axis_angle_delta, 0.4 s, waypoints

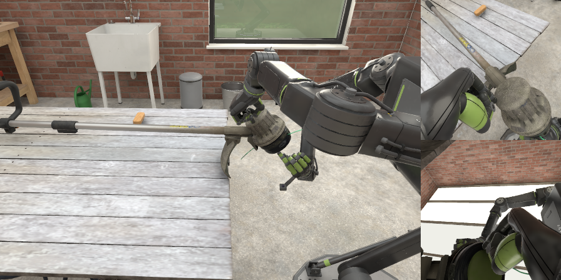R 336 -180 98, 68 -2 74, -14 98 16, 0, tips 21 42 81, 20 34 118, 6 43 75, -10 40 66, -23 39 60. L 437 -192 212, -42 -19 -89, -85 42 31, 0, tips 21 -44 80, 17 -49 125, 6 -43 74, -10 -40 66, -22 -39 60. Camera 538 591 620, 3 -85 -52, -100 -4 0

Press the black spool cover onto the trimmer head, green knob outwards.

right position: 1.3 -0.2 1.5; rotation: 0.02 -0.99 -0.14 1.6; thumb: 0.1 0.2 -0.1; index: -0.5 2.5 0.8; middle: 0.0 0.0 0.0; ring: 0.0 0.0 0.1; little: 0.0 0.0 0.1
left position: -0.9 0.1 -1.2; rotation: 0.65 0.60 -0.47 1.5; thumb: 0.0 0.0 0.0; index: 0.1 0.5 -0.2; middle: 0.0 0.0 0.0; ring: 0.0 0.0 0.1; little: 0.0 0.0 0.0
